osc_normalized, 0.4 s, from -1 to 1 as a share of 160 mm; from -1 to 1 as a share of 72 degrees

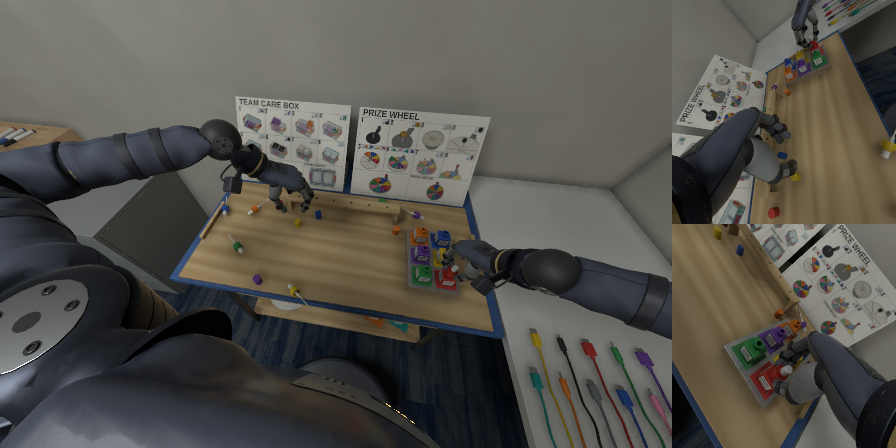R 468 -149 99, 0 0 -100, 77 64 0, 17, tips 15 30 124, 24 63 125, 6 62 124, -10 42 56, -22 41 51. L 431 280 193, 0 0 -100, -57 82 0, 34, tips 15 -23 124, 24 -71 125, 6 -72 126, -10 -41 66, -21 -39 59. Base. Head 23 53. Camera 119 29 626, 56 24 -79, 39 -92 0

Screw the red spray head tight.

[0.011, 0.001, -0.003, -0.003, -0.003, -0.592, 0.96, 0.000, 0.000, 0.000, 0.000, 0.000, 0.000, 0.000, 0.000, 0.000, 0.000, 0.000, 0.000, 0.000, 0.000, 0.000, 0.000, 0.000, 0.000, 0.000, 0.000, 0.000, 0.30, 0.000, 0.000, 0.000, 0.000, 0.000, 0.000, 0.000, 0.000, 0.000, 0.000, 0.000, 0.000, 0.000, 0.000, 0.000, 0.000, 0.000, 0.000, 0.000, 0.000]
